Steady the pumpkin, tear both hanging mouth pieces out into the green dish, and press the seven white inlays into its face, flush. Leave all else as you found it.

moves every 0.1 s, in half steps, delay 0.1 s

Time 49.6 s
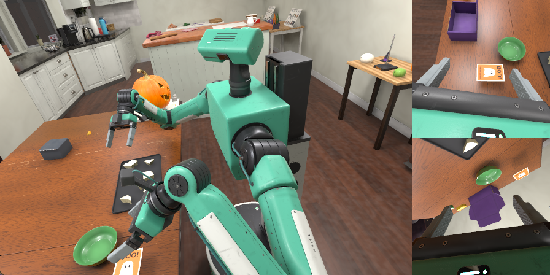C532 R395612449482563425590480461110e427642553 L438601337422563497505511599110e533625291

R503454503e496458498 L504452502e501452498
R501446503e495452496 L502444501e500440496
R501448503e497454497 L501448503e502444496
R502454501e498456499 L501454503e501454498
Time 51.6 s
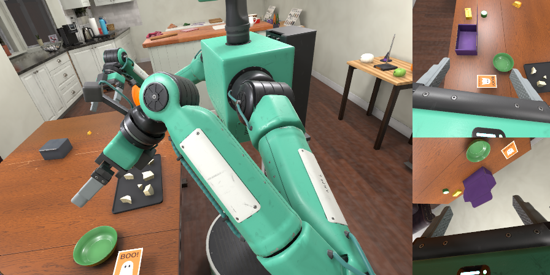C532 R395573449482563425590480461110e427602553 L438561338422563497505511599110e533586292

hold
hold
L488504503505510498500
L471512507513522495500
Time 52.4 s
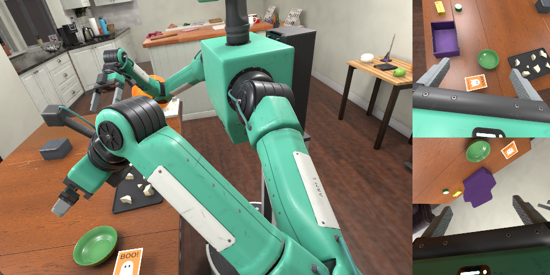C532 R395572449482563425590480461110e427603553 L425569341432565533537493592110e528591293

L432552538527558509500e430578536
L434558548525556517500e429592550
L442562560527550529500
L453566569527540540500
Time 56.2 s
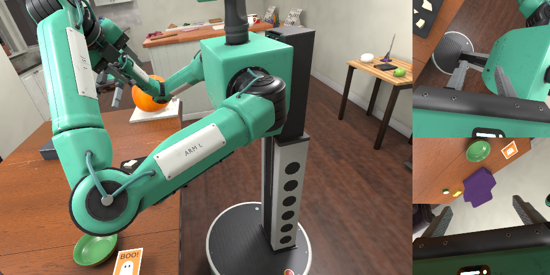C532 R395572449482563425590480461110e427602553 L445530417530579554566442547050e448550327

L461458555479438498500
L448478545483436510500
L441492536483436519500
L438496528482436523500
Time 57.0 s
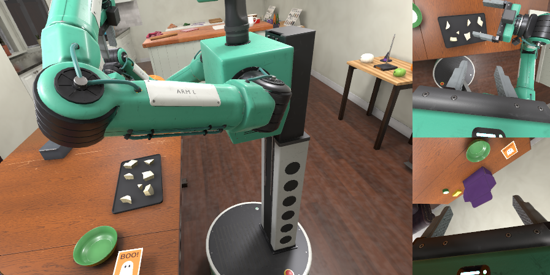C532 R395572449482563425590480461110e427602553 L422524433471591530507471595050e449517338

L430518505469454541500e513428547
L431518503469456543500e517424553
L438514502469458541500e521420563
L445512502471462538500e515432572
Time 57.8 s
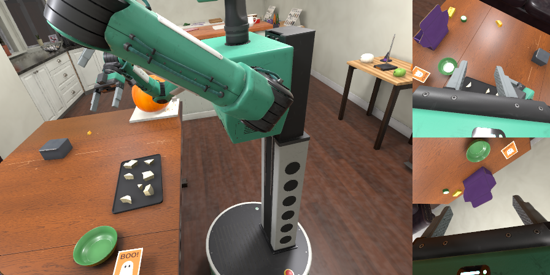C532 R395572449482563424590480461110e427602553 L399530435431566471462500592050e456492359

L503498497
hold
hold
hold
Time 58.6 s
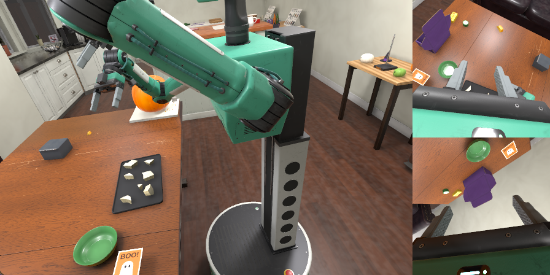C532 R395572449482563425590480461110e427602553 L398530435430564469460500592050e456490361

hold
hold
B500499499
B500493494
B499484487
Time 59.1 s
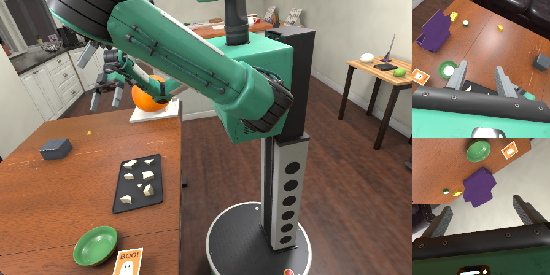C532 R395572449482563425590480461110e427602553 L398530435430564470460500592050e456491361

B498475479
B498466472
B497458465
B496450459
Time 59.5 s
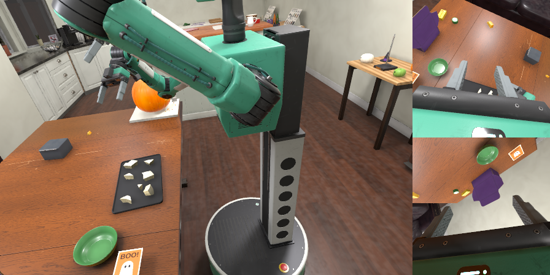C532 R394572475475563427586480454110e435602577 L396530461427564476468500595050e447490382

B495444454
B494438449
B494434445
B494432443
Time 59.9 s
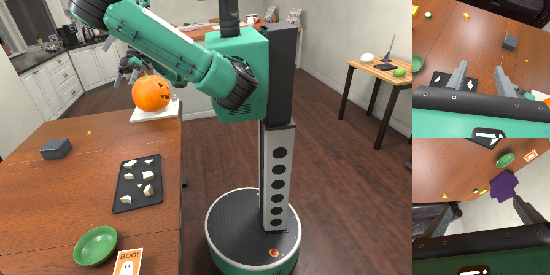C532 R396572515466563430580480443110e447602605 L396530500425564485481500598050e439490410

B493430442
B492429440
B493431442
B494433443
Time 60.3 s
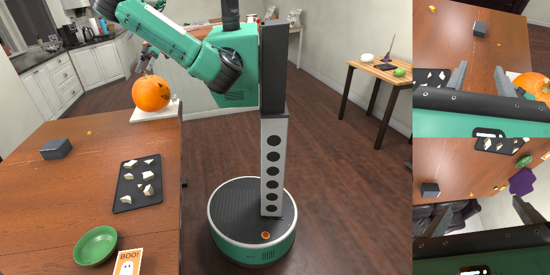C532 R407572568455563437569480430110e473602647 L405530554423564498498500600050e432490456

B495438448
B495442451
B495447456
B496454462
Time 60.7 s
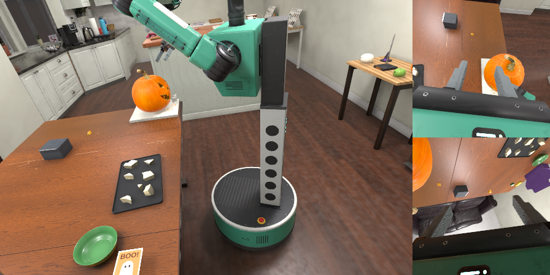C532 R425572611446563445558480421110e502602681 L420530598424564510513500599050e432490499

B497462469
B498471476
B499480483
B500491492
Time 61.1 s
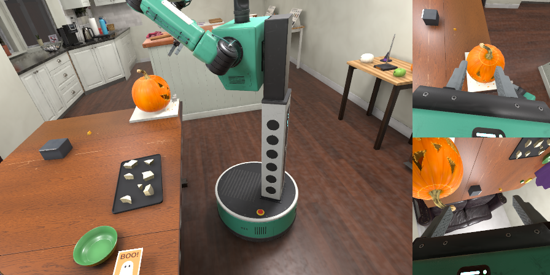C532 R438572636441563449551480416110e523602699 L432530622425564516521500598050e435491525

R499498493
hold
hold
hold
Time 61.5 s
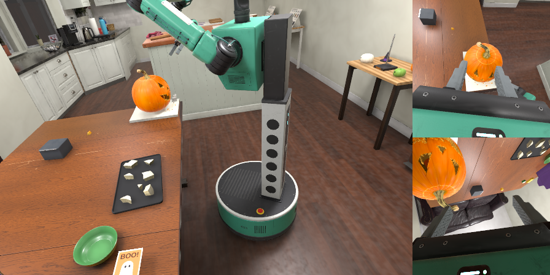C532 R439572637441563450550480416110e526602702 L433530623425564517522500598050e436491529

hold
hold
hold
R497500497500498500460 L500502496
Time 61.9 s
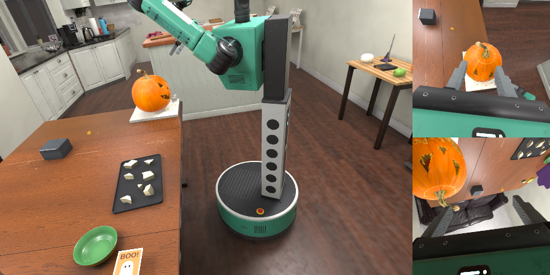C532 R439572638441563450550480416110e526602702 L433530624425564517522500597050e436491530

R487506505494492498500 L498522504506508496500
R471514516489486495500 L497546512512518492500
R451526529484478491500 L490576519519530486500
R435534540481474488500 L487598525522536483500
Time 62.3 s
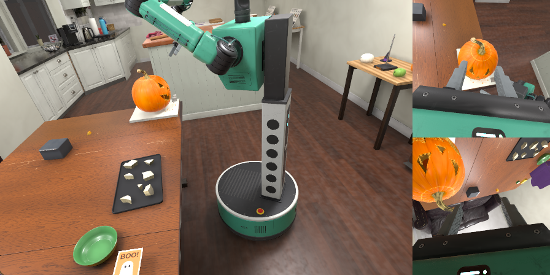C532 R435575640446561442555474421070e526604701 L433537626430566527530494595050e433494528

R427542549482474486500 L489614526520536484500
R426546556484476487500 L493618525516530487500e447590477
R430552562488478488500 L496620524513524490500e457586488
R434552563493482491500 L497618523509520493500e464586498
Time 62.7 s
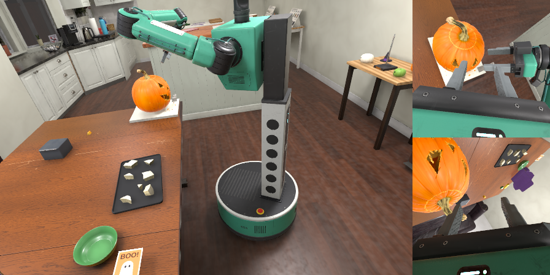C532 R419584652465557426566458437070e518604697 L430562632447568551550477583050e420512521

R435556566499488493500 L498620519505512498500e472582514
R433558569503490493500 L497622516e482576532
R437562571507492494500 L500622515499494502500e489574547
R440562570510496496500 L498624514494486504500e496570561
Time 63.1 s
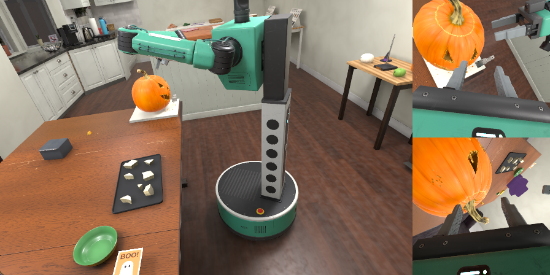C532 R403599669477558422570453445070e502595691 L430591637451567555554474580050e413533527

R447564553512500497500 L501622513491480507500e505568576
R456560531512500498500 L504620510487476510500e513568586
R471546503509502499500 L504620506483468514500e526568602
R486530481 L503616503480464517500e537572607
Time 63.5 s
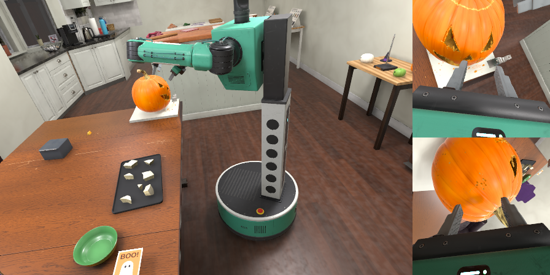C532 R394610677479562424569455444070e493588686 L430614639440568542544483588050e415543540

R497516481 L496608505478466517500e540572595
R501504492 L482592506482472512500e536564570
L472568503491484507500
L471540503497494503500
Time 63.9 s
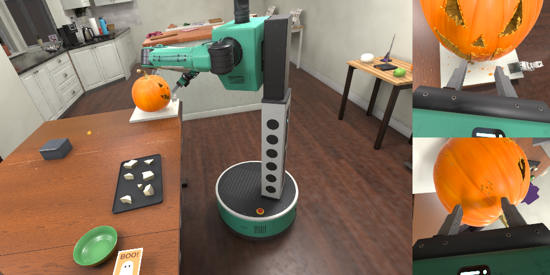C532 R392614674478563426569456442070e492590684 L427638641426565517523500597050e423560561

L478514500
hold
hold
L503498499
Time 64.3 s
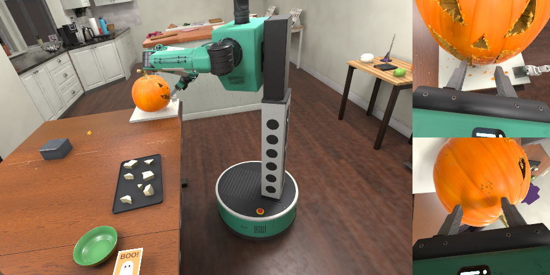C532 R392614674478564426569456442070e492590684 L424640641425564517522501597050e423561560

hold
hold
R502496494
R505494493
hold
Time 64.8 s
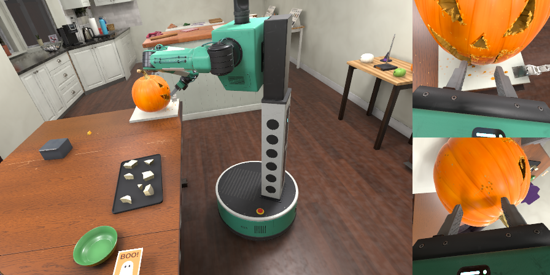C532 R392614674478563426569456442070e492590684 L424640642425564517523501597050e424561561

hold
hold
R504508484
R507516475501500498500
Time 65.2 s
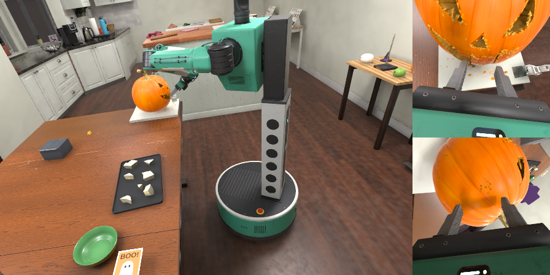C532 R393613674478563426569456442070e493590685 L424640642425564517523501597050e424561560

R505518474
R502512481
R501510483
hold
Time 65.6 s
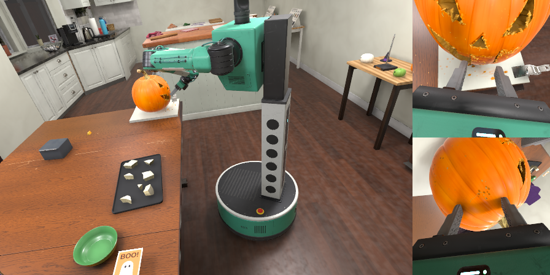C532 R393616671478564426568456442070e494593685 L424640642425564517523501597050e424561561

hold
R502506490 L490508498
R503502493 L483518499500502500500
R503502493 L480520500
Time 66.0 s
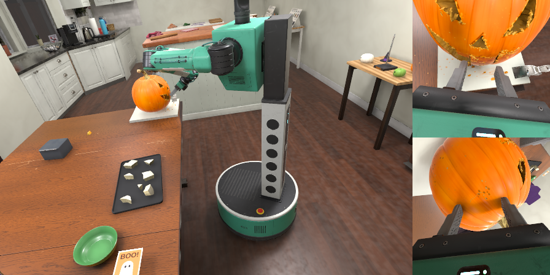C532 R393616671478564426568456442070e494593685 L422642642425564517523501597050e423562560

L484512502
L492504503
L498500506
L499498506
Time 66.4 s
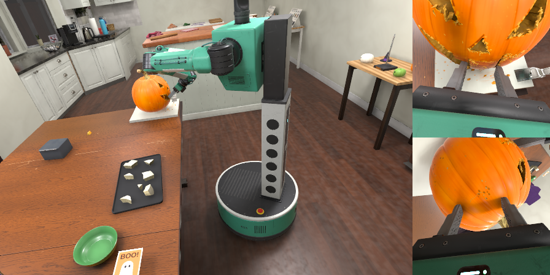C532 R393616671478564426568456442070e494593685 L420644643425564517523501597050e424564560

L500498504
L501498503
L501496503
hold
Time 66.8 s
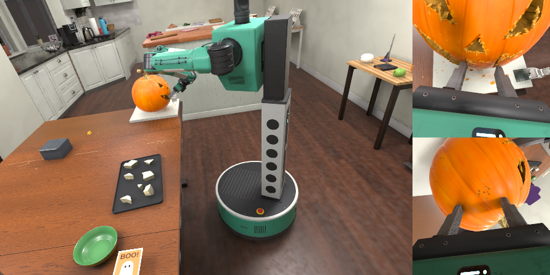C532 R393616671478564426568456442070e494593685 L420644644425564517523501597051e424564561

L501496503502500501500
L501496503504492502500
L503498503505486504500
L505498504505482504500
L507498505505482504500
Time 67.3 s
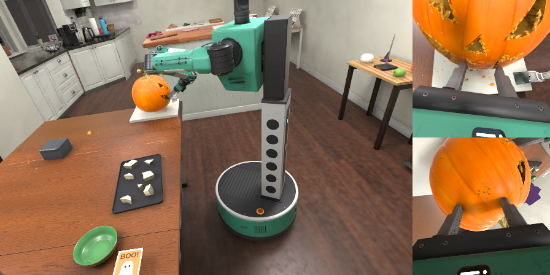C532 R393616671478564426568456442070e494593685 L420644644423563512515500599051e426566564

L506498502505480504500
L503498499505480504500
hold
hold
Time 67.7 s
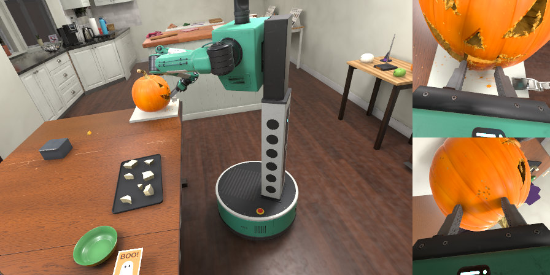C532 R393616671478564426568456442070e494593685 L421644645420560503502497600050e429569567

hold
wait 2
L499498497
hold
hold
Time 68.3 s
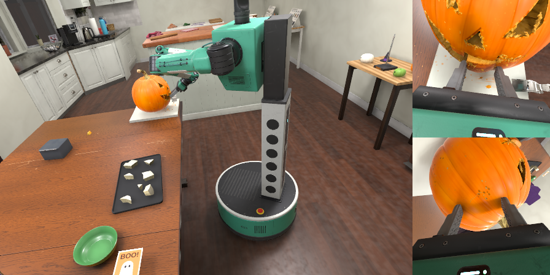C532 R393616671478564426568456442070e494593685 L420644645420560503502497600050e429569567

hold
L500498496500498500493
hold
L501498498
hold
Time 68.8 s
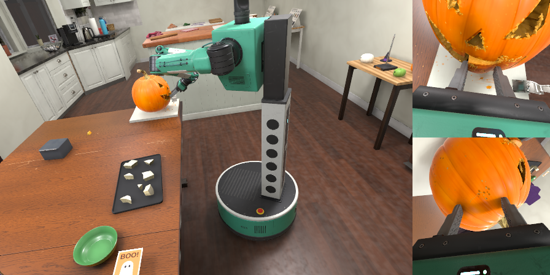C532 R393616671478564426568456442070e494593685 L420644645420560502501497600045e429569567

hold
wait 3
L514500497
L530504495
L539502495
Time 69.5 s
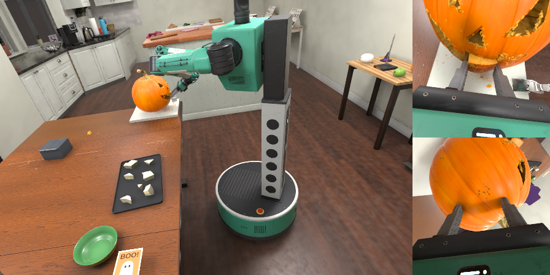C532 R393616671478564426568456442070e494593685 L423645645420560503501497600045e430570568

L540498489
L540494472504500491500
L536492446505496478500e466492453
L517494409509492463500e440488407
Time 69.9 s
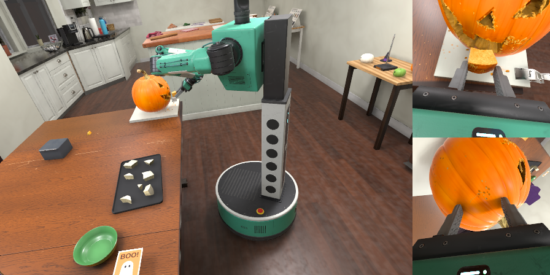C532 R393616671478564426568456442070e494593685 L431644641423564503500495600045e429570568

L502498383513490449500
L491500372513488445500
L493502369513488445500
L494500371514486447500e461508320
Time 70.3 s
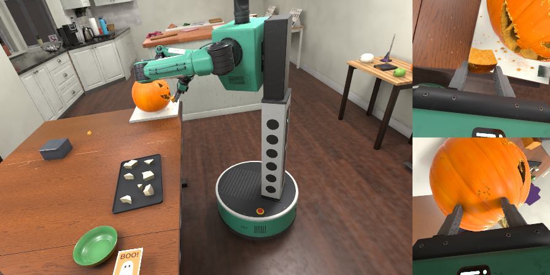C532 R393616671478564426568456442070e494593685 L431644617450587504490489599045e415569542

L492498371512482451500e478504321
L490496370511480453500e495504317
L492498371513480455500e513506321
L491496372512478457500e529502325
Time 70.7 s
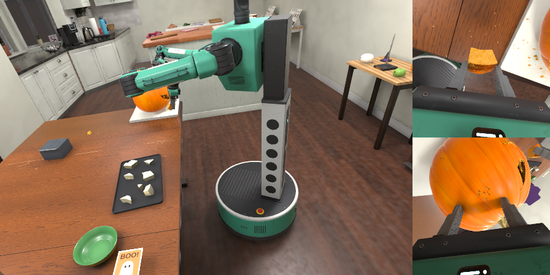C532 R393616671478564426568456442070e494593685 L429644588486599509471487595045e411571495

L490496370510476461500e543496333
L488496371509476465500
L487496373507476468500
L487494373504476469500
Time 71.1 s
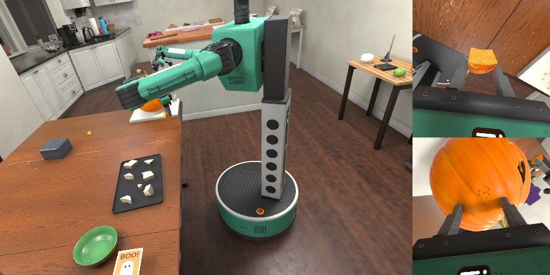C532 R393616671478564426568456442070e494593685 L426643560510598516451491587045e422570460

L485494376504478471500
L484496376502478475500
L482496373500478478500
L482496373498478480500
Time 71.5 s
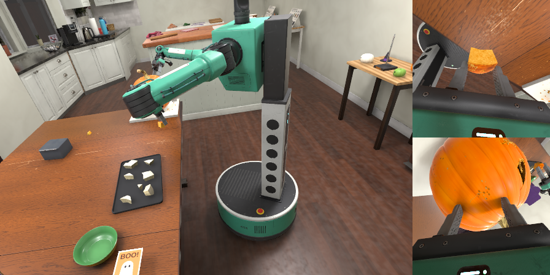C532 R393616671478564426568456441070e494593685 L422642534526595520437500578045e439566438

L482496373497478481500
L481496377496478485500
L481496377493480486500
L479496376489482489500
